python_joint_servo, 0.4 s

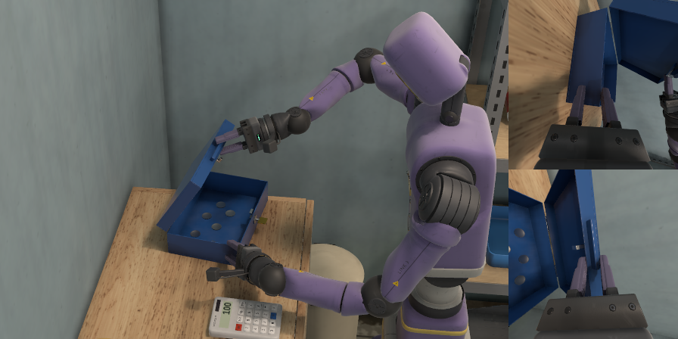R joints 92 61 -108 107 -15 -28 -157, 501 -169 217, 92 32 -23, 26 -4 96, 20. L joints 23 8 -18 74 -104 40 3, 460 1 52, 59 -75 -30, -7 -42 91, 23. Torso joints 388. Camera 273 1360 1289, 8 -80 -59, -99 -10 0
right.servo_j([1.601, 1.065, -1.893, 1.867, -0.265, -0.487, -2.738])
right.gripper.move(0.020)
left.servo_j([0.402, 0.140, -0.318, 1.290, -1.814, 0.702, 0.049])
left.gripper.move(0.023)
torso.move(0.388)

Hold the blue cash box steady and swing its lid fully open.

right.servo_j([1.781, 0.921, -2.036, 1.618, -0.105, -0.324, -2.703])
right.gripper.move(0.012)
left.servo_j([0.407, 0.139, -0.320, 1.280, -1.816, 0.702, 0.050])
left.gripper.move(0.022)
torso.move(0.387)
